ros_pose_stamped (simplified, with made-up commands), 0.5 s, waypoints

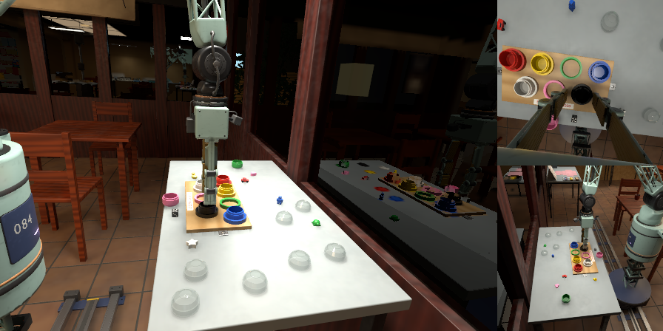R 559 80 69, 1 0 -100, 0 -100 0, 68. Base. Camera 487 -642 385, 23 92 -31, 97 -22 7
pose: {position: {x: 0.5592, y: 0.0805, z: 0.0688}, orientation: {x: -1.000, y: 0.000, z: -0.003, w: 0.001}}
gripper: {position: 0.0676}
base: {forward: 0.0000, left: 0.0000, turn_left: 0.000}

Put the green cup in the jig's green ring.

pose: {position: {x: 0.6286, y: 0.2556, z: 0.0815}, orientation: {x: -1.000, y: 0.000, z: 0.001, w: 0.003}}
base: {forward: 0.0000, left: 0.0001, turn_left: 0.000}
